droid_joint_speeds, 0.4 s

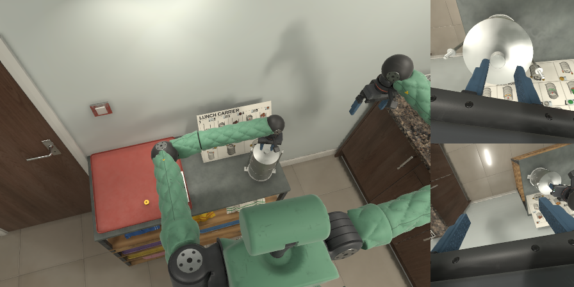R joints 169 83 -132 122 -62 116 -138, 473 -511 694, 0 0 -100, 0 100 0, 110. L joints 72 6 -83 101 73 -98 76, 609 -239 266, 0 0 -100, 29 96 0, 41. Torso joints 885. Base. Camera -71 227 1611, 49 -14 -86, -23 -97 3

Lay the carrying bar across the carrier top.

[0.00, 0.00, 0.00, 0.00, 0.00, 0.00, 0.00, 0.00, -0.02, 0.36, 0.09, 0.30, 0.15, -0.07, 0.04, 0.63, -0.002, 0.000, 0.000, 0.000]
